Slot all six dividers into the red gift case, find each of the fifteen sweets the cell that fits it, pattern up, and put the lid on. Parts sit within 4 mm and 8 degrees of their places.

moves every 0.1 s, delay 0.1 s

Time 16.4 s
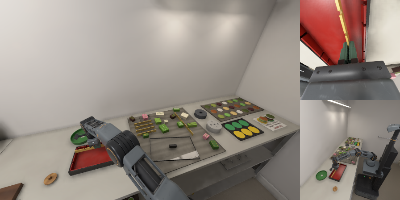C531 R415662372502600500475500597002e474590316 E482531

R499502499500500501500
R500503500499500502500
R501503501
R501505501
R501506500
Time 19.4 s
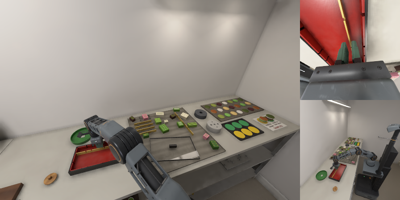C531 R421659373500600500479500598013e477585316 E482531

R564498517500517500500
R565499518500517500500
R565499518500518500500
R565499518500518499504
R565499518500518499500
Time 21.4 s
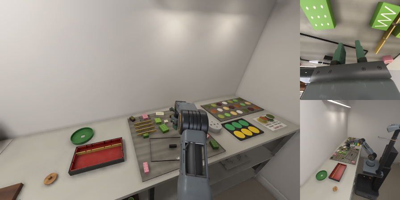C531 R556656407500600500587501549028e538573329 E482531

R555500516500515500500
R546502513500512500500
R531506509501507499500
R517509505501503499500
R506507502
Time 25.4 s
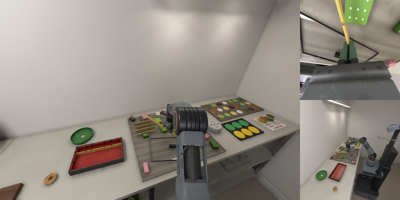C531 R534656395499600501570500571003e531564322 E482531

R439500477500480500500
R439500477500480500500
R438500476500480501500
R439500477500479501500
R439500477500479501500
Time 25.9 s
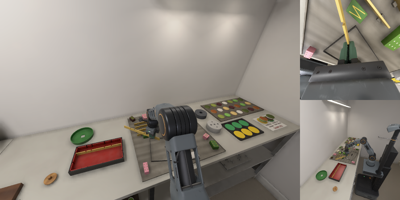C531 R502656384499600500540500592003e518559315 E482531

R439500477500480501500
R438500477500480501500
R438500477500480501500
R439500477500480501500
R440500478499480501500
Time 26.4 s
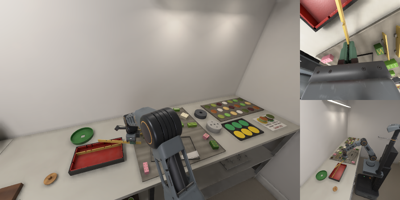C531 R470656372498600500504500600003e506558310 E482531

R442500479499481501500
R450503482500484501500
R461506485500488501500
R476509491500493501500
R488511496
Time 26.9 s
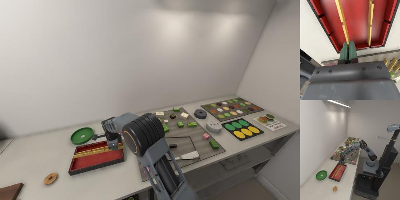C531 R444657363498600499476500597003e494563308 E482531

R496508499
hold
hold
hold
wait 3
R500502500
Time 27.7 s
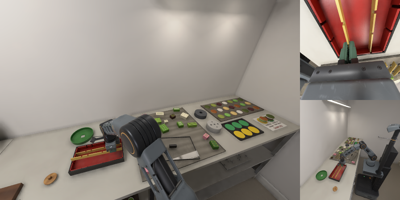C531 R442660363497600499475500597003e491565309 E482531

R500505500
R500506500
R500505500
R501503500
R501502500
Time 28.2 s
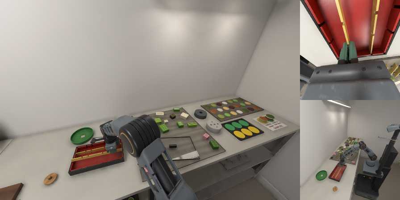C531 R442662363497600499475500597003e491566310 E482531

R501502500500500498500
R500503500
R499504500500500498500
R500506500
R500507500
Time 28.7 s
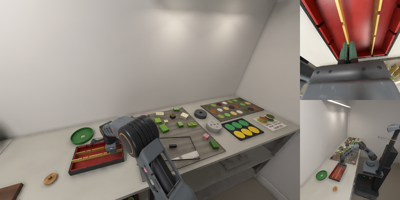C531 R442664363500600499475501597003e490567310 E482531

R500507500
R500507500
R500508500
R500507500
R500506501
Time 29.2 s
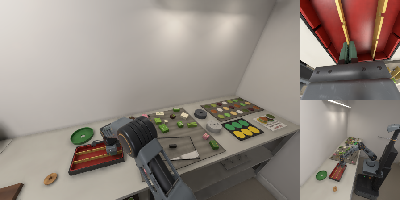C531 R442668363500600499475501597003e489568311 E482531

hold
R500501500
R500501500
hold
hold
R500501500500500500510
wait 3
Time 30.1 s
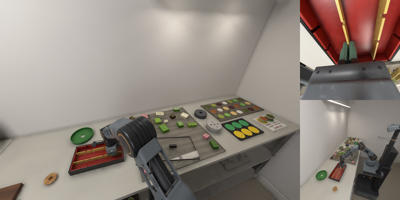C531 R442669363500600499475501597003e488569312 E482531

hold
hold
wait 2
R501492500
R501483501
R504475508
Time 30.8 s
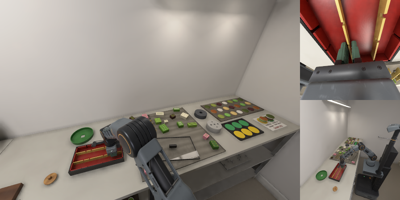C531 R443668363500600499475501597013e489568311 E482531

R509475517500500500504
R518481533500499500500
R527491546500499500508
R531497554500499500500
R531498556500499500512
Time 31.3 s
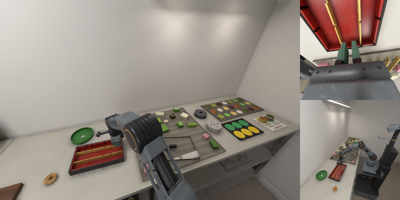C531 R450658375500600499474501597013e494568315 E482531

R531497556501498500500
R532497557501498500504
R532497556
R530498554501499499503
R526500547
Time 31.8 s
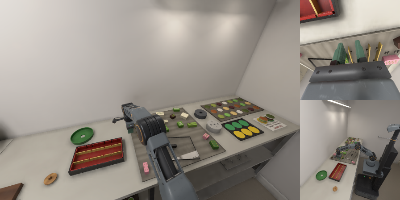C531 R467656404499600499472500596029e500581330 E482531

R521502539500499500500
R514505526
R507508515
R502505506
R500502502501500500500
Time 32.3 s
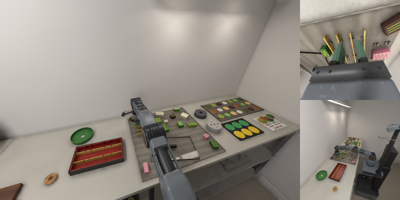C531 R477658421500600499470501596032e503602340 E482531

hold
hold
R500500500
hold
hold
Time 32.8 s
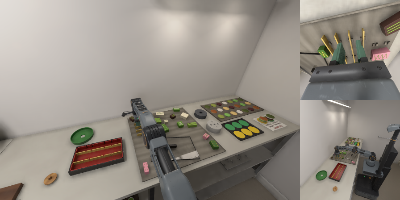C531 R477659421500600500470500596032e503603341 E482531

hold
R501507501500500500489
R502515501500501500486
R502519501
R501517501
R500515500
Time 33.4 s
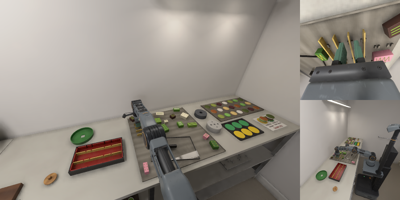C531 R478664421500600500471500596018e503604341 E482531

R500513500
hold
R500502500
hold
R500500500500500500482
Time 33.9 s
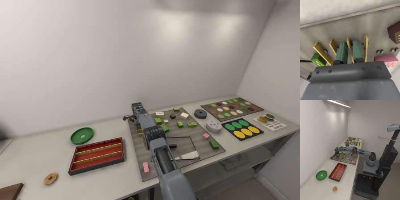C531 R478669421500600500471500596018e503606342 E482531

hold
hold
hold
hold
hold
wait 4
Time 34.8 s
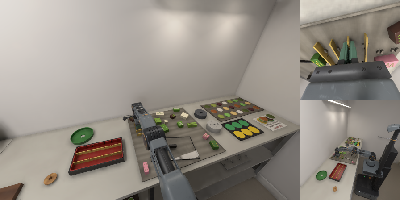C531 R478669421500600500471500596003e503606342 E482531

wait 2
R500492500
R500483499
R498472496
R495469490500498500500
R487475477500488499500
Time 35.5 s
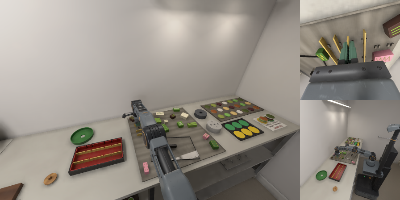C531 R477661420500600500471500596002e503602341 E482531

R480486463500477499500
R474494452500469499500
R472498446500464499500
R471500444501461499500
R470500443501460499500
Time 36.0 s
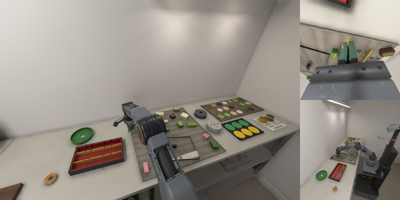C531 R465655399501600501430500571002e500579328 E482531

R470500443500460499500
R470501443500460499500
R470501444500461500500
R471500445501462500500
R474502453501467500500
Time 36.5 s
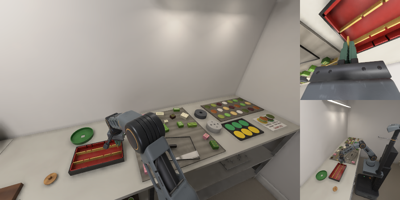C531 R448655370500600504400500507002e495565312 E482531

R479505462500474500500
R486510475499484500500
R493512486
R497510495
R499504499
